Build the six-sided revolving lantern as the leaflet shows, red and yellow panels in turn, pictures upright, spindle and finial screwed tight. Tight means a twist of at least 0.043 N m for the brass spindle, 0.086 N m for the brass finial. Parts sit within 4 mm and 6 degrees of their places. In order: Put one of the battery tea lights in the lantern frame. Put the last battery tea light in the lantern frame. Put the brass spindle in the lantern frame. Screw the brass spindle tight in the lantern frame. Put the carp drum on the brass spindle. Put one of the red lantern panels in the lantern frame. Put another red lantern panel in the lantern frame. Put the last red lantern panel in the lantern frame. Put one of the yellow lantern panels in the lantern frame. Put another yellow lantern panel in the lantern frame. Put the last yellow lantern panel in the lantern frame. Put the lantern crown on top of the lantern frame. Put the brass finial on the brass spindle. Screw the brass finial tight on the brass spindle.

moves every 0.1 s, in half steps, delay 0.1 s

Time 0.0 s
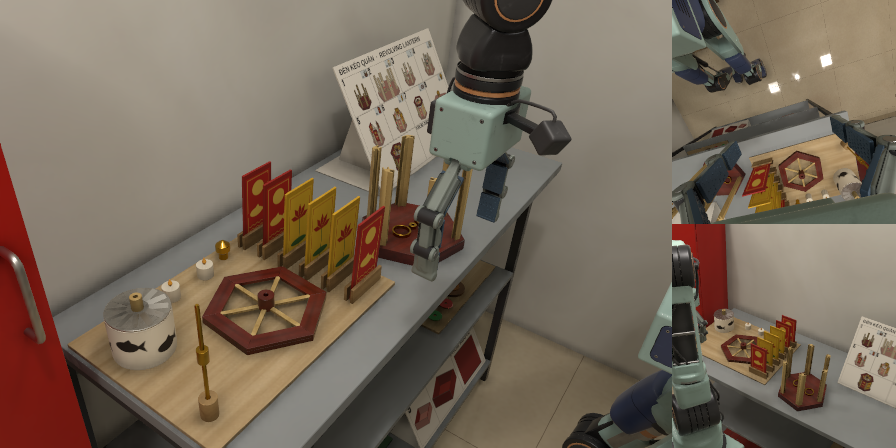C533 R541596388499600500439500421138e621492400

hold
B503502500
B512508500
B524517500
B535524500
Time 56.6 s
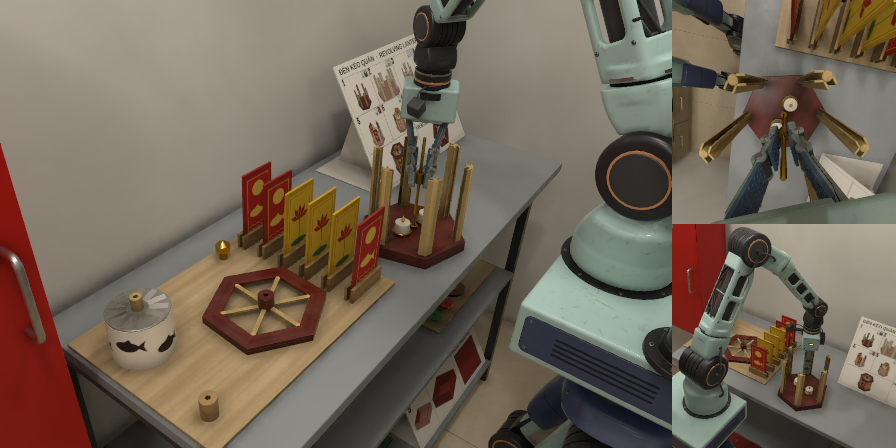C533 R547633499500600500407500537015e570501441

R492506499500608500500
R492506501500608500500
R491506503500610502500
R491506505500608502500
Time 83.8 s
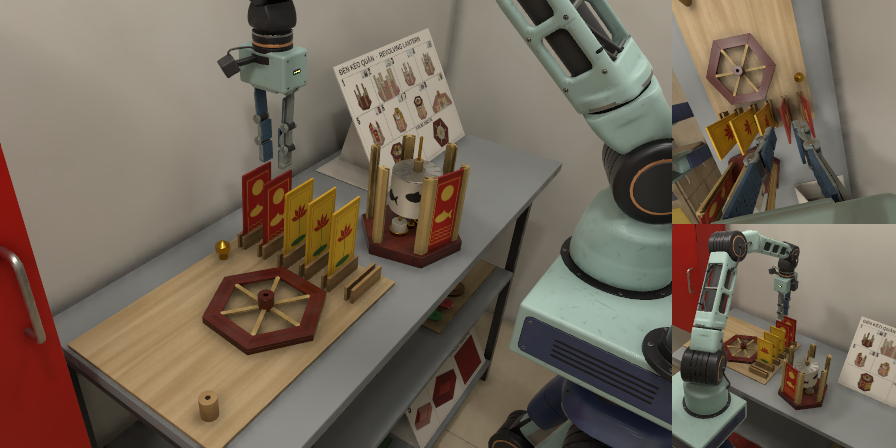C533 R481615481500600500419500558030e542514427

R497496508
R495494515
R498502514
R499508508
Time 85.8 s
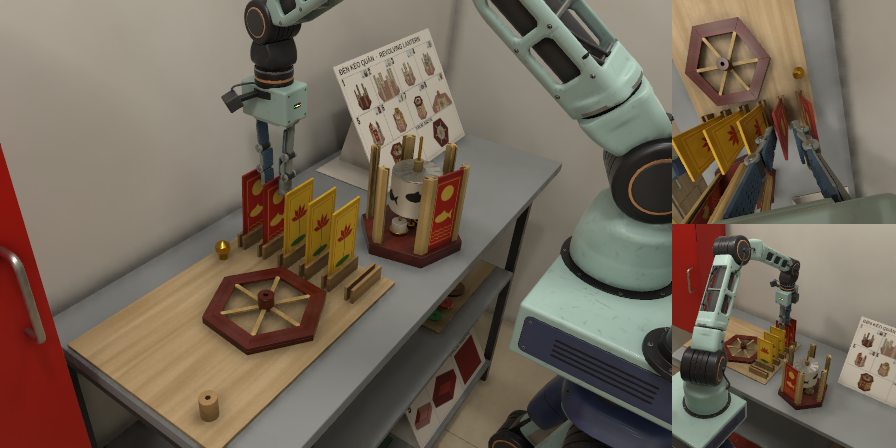C533 R480630484500600500418500558024e538520429

hold
hold
hold
hold
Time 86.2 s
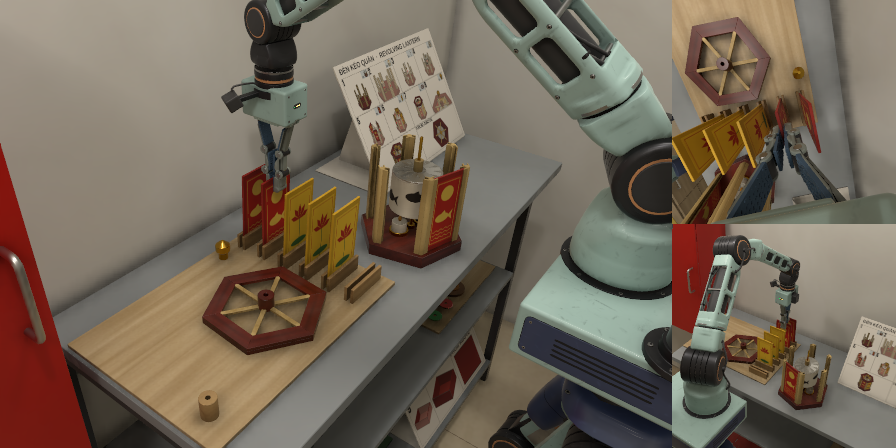C533 R480630484500600500418500558004e538520429

hold
R500480500
R500458500
R500434498
R500418498
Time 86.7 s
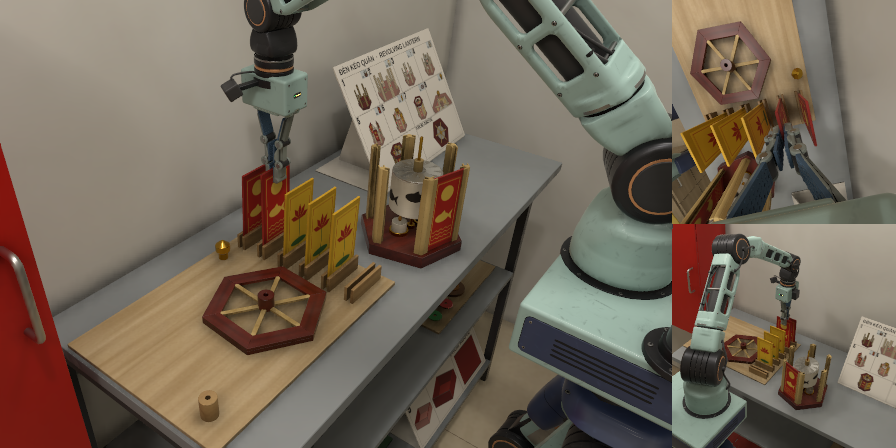C533 R480624484500600501418499558004e539518429

R504402501
R510396504498498500500
R523400508498492500500
R539406512500482500500
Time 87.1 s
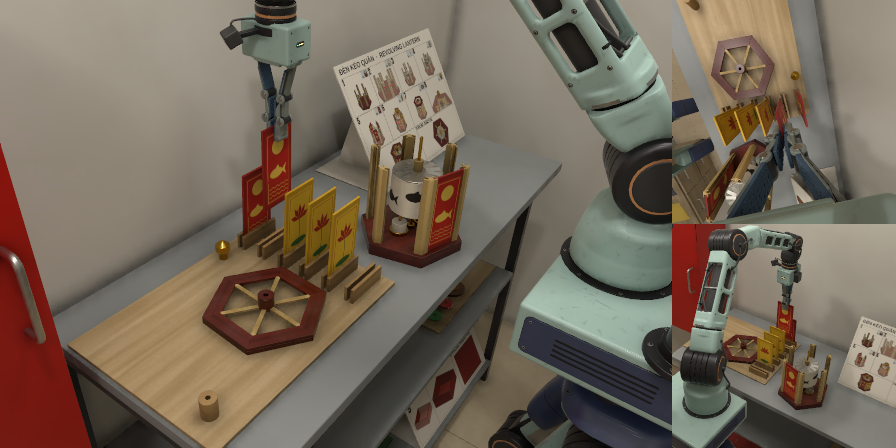C533 R482602484499600500418499557004e545511427

R556416517500470500500
R574432520498462500500
R587452526498454500500
R597470530500450498500
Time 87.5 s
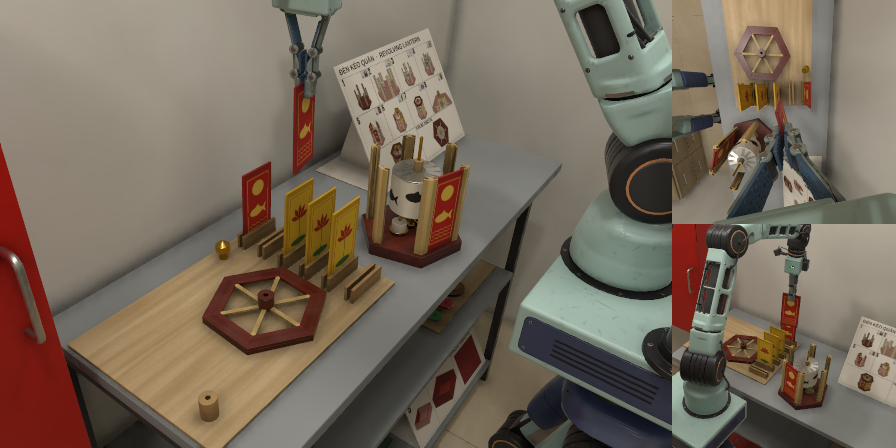C533 R496585488498600500406498535004e557503427

R598484530500452498500
R599492528500456498500
R589496526500464498500
R571498522498474500500
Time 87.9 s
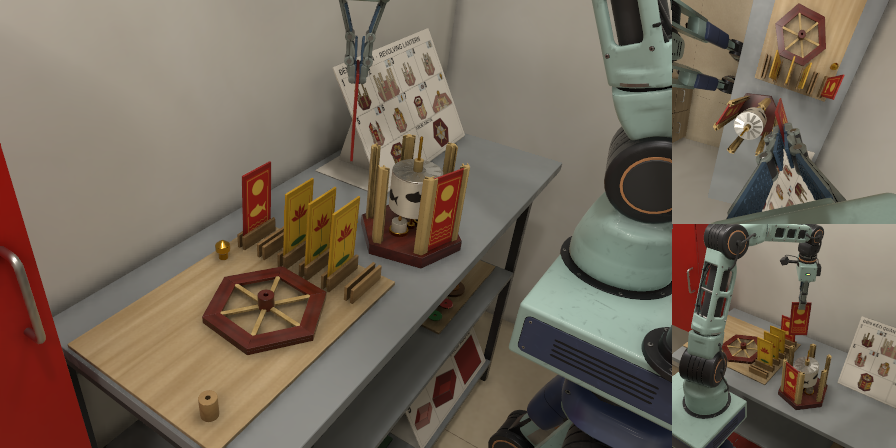C533 R517582495499600500400499501004e571497427

R550504514498482498500
R531506509500490498500
R514504504
hold
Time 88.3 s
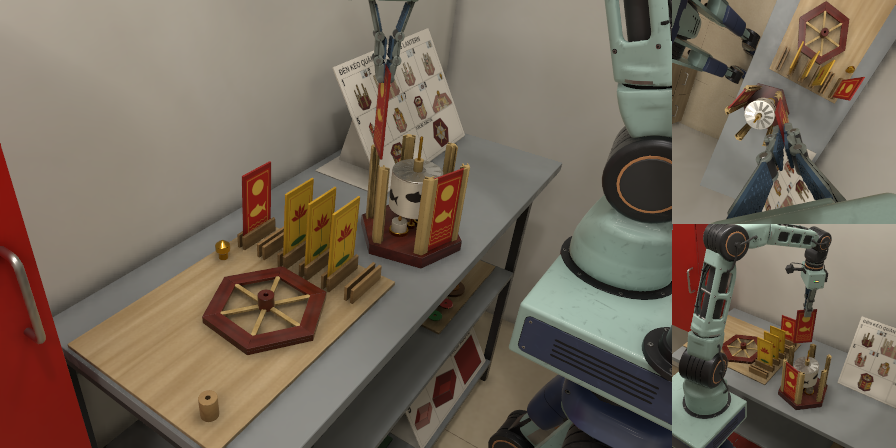C533 R527582498499600500401499489004e577495427

hold
hold
R498502500
R496506499500500498500
R496510499
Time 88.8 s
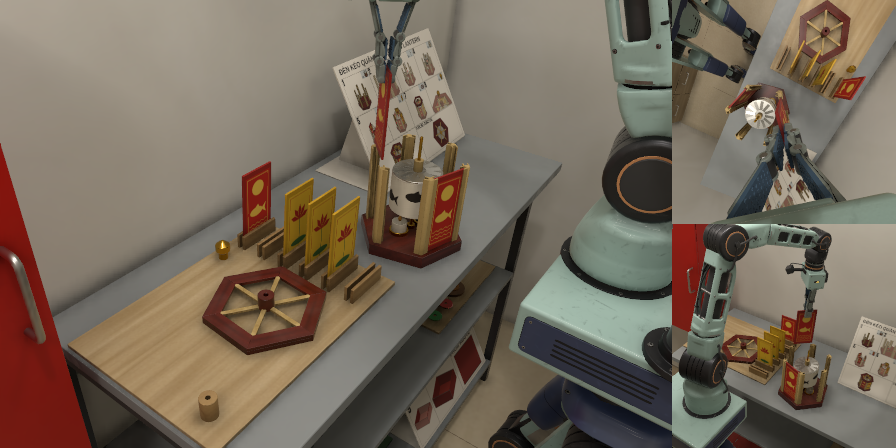C533 R527583498500600500401500489004e577495427

R498510500
R500508500502500500500
R500508500
R500508498
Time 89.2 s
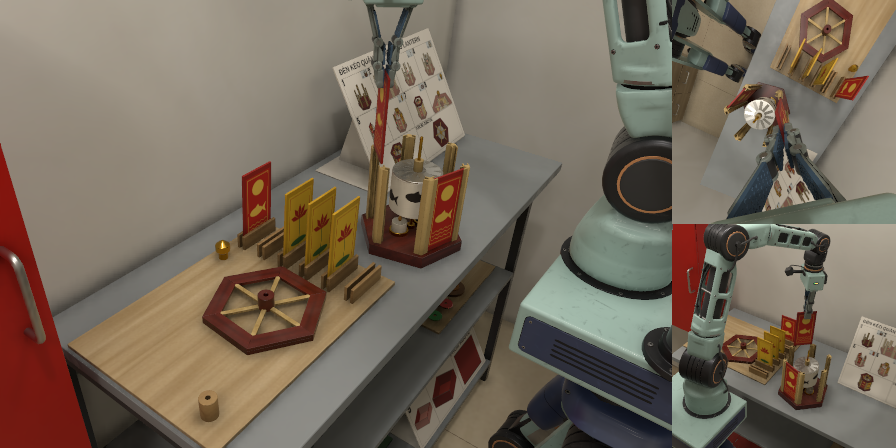C533 R527585498500600501401501489004e576495427

R500508500
R500506500
R500506500
R500506500
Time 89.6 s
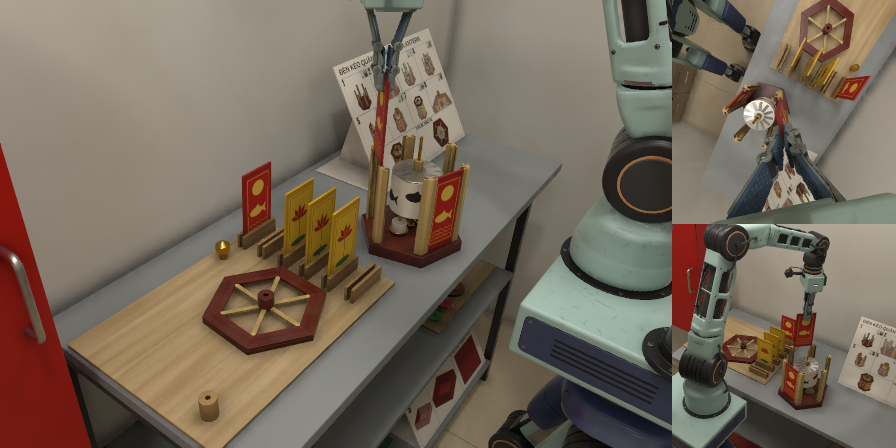C533 R527586497500600501401501489004e576495427

hold
hold
hold
R500516500
R500534500
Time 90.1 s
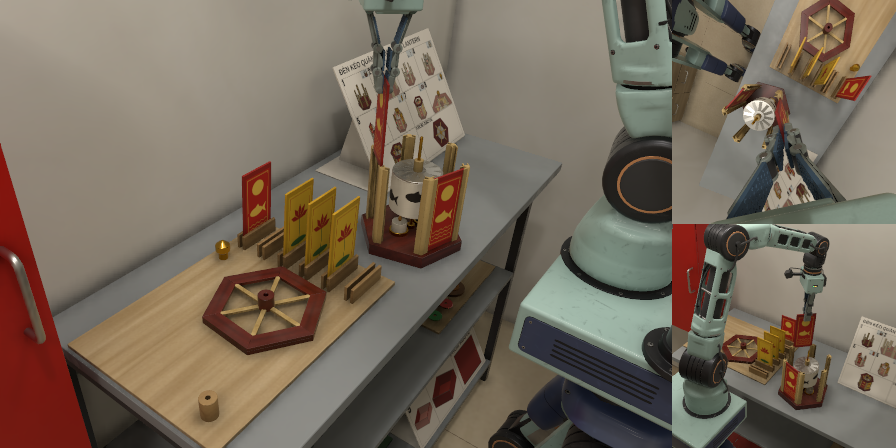C533 R526587497500600501401501489004e575495427

R500554500e479508505
R500568500
R500576500
R502574500
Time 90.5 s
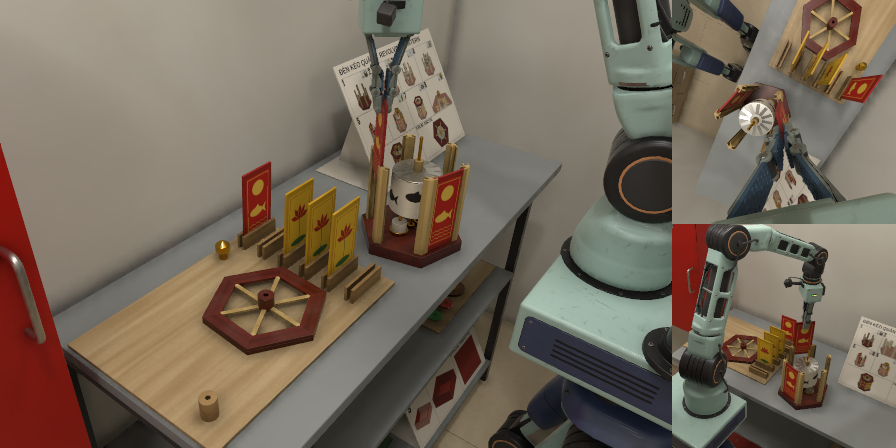C533 R526598497501600500401501489004e571497428

R502574500
R500576500
R500568500
R500558500
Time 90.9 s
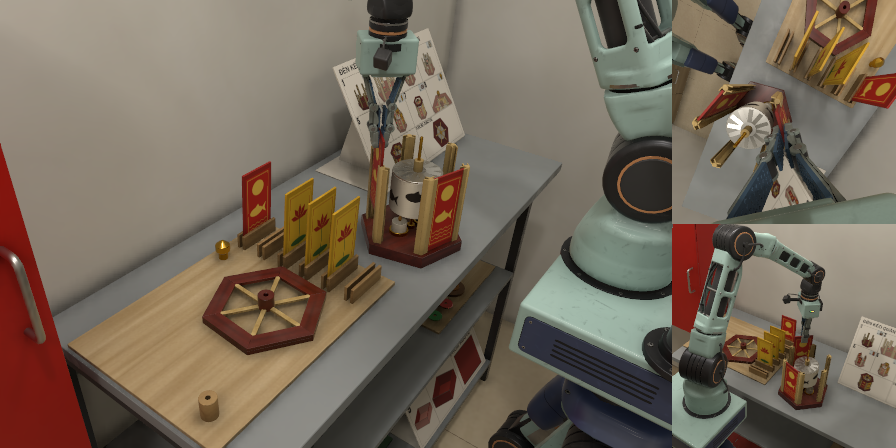C533 R527615497501600500401501489004e566500432

R500542500
R500526500
R500512500
hold
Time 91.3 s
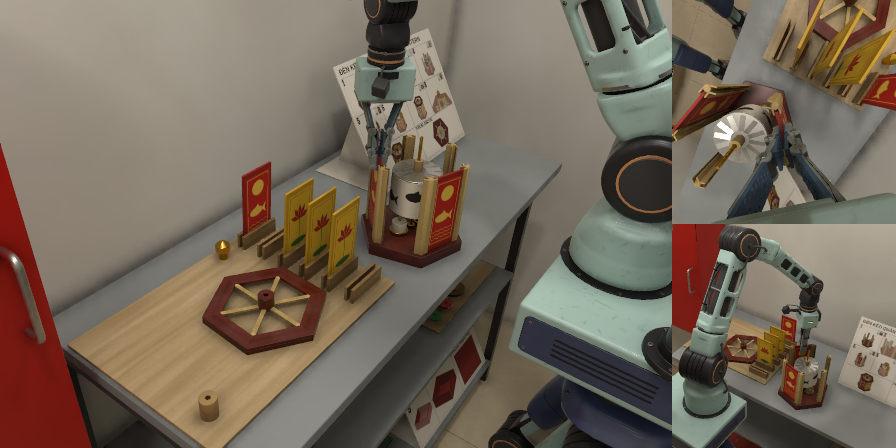C533 R527625497500600501401500489004e562503435

hold
R500498500500500500514
hold
R500500500
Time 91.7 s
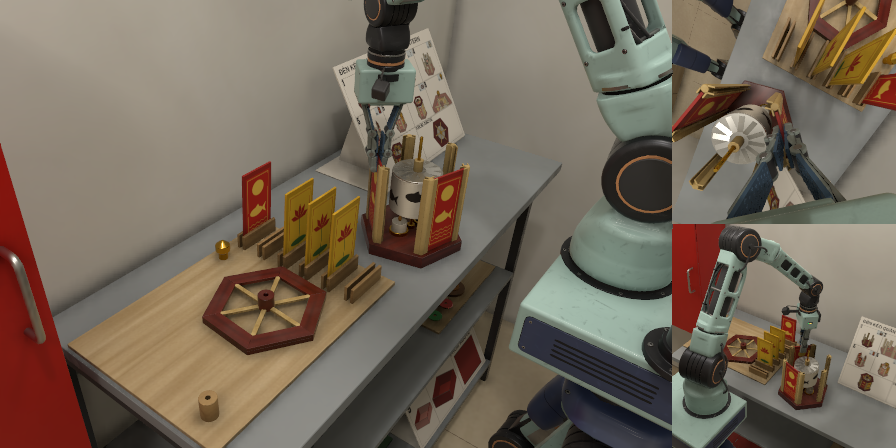C533 R527625497500600501401500489011e562503435

hold
hold
hold
hold
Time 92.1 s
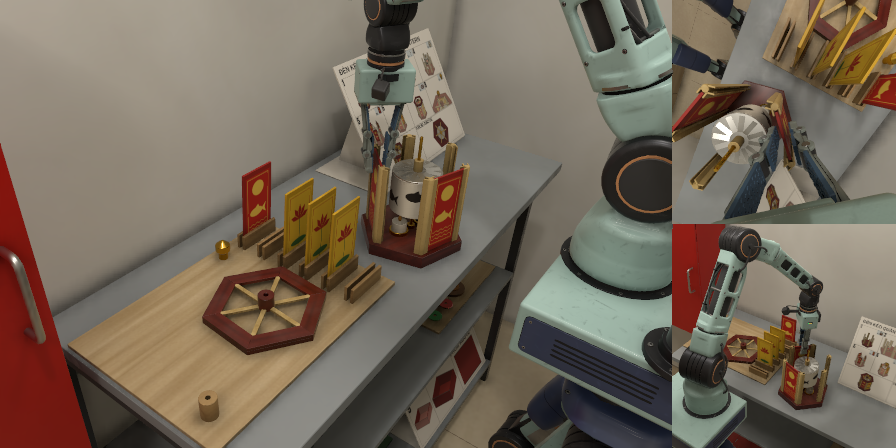C533 R527625497500600501401500489020e562503435

R500482500
R496464499500502500500
R480452497500506500500
R459452493500512500510
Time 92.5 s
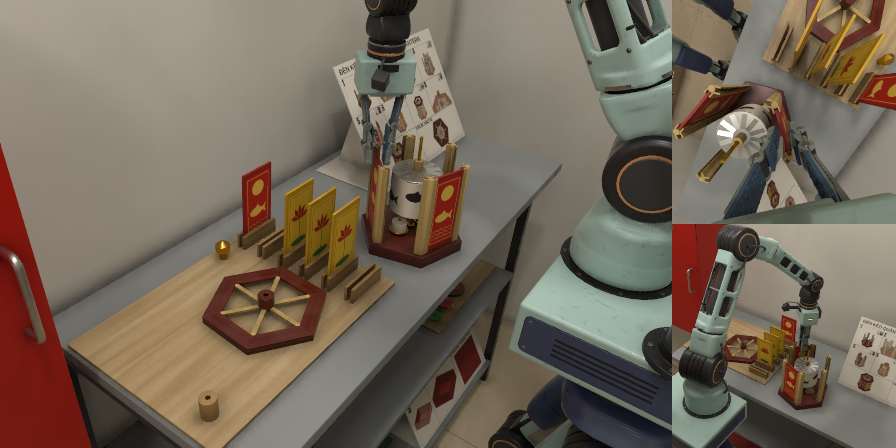C533 R526620497500600501400500490020e563502434

R431462491500524500500
R411476488500532500500
R401488486500538500500
R397492483500542500500
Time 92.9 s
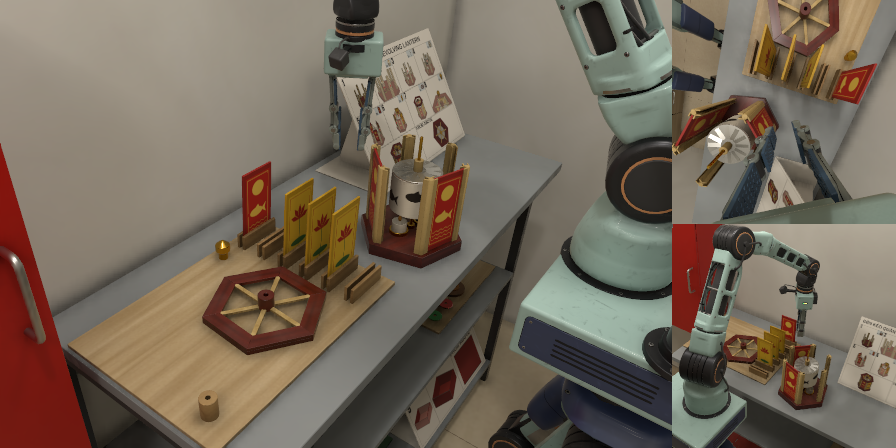C533 R507613495500600501401500513030e556505431

R399494484500544500500
R399498486500544502500
R401500486500540502500
R405500485500536502500
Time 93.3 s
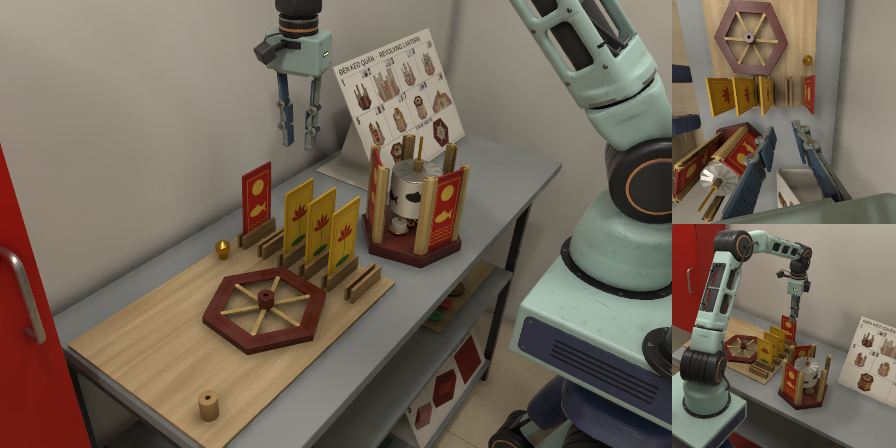C533 R488612491501600500409500541030e546512431

R417504487500528502500
R433508489500518502500
R462516496502510502500
R488520500
